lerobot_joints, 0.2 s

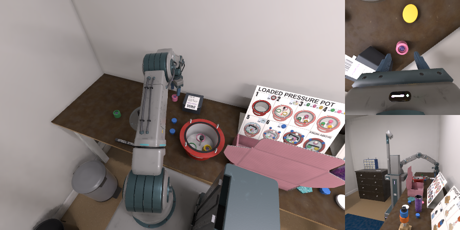R joints 71 59 -10 64 12 55 45, 226 -662 83, 2 -3 -100, 80 -60 4, 64. Torso joints 537. Base. Head -68 50. Camera -47 55 767, 24 -58 -78, -93 -37 -1
{"j1.pos": 70.6, "j2.pos": 59.1, "j3.pos": -10.3, "j4.pos": 64.2, "j5.pos": 11.6, "j6.pos": 54.8, "j7.pos": 44.8, "grip.pos": 58, "t1.pos": 537.0, "forward.pos": 0.0, "left.pos": 0.0, "turn_left.pos": 0.0, "pan.pos": -68.0, "tilt.pos": 50.0}

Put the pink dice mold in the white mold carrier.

{"j1.pos": 70.9, "j2.pos": 61.4, "j3.pos": -10.1, "j4.pos": 61.6, "j5.pos": 11.5, "j6.pos": 56.5, "j7.pos": 44.6, "grip.pos": 58, "t1.pos": 537.1, "forward.pos": 0.0, "left.pos": 0.0, "turn_left.pos": 0.0, "pan.pos": -67.8, "tilt.pos": 50.0}
